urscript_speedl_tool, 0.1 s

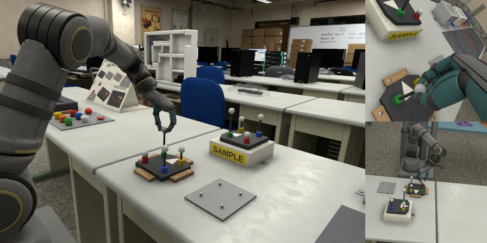R -49 219 691, -1 100 2, 89 2 -45, 11, tips 12 27 104, 18 52 105, 3 50 104. Base. Camera 326, 1 28 96, 100 -2 0

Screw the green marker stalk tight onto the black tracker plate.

speedl(in_tool([-0.005, 0.000, 0.006, -0.01, 0.06, 1.66]), a=5)
rq_move(255)
set_thumb([-0.004, -0.043, 0.020])
set_index([-0.002, 0.022, 0.004])
set_middle([-0.002, 0.012, 0.014])
set_base([0.000, 0.000, 0.00])
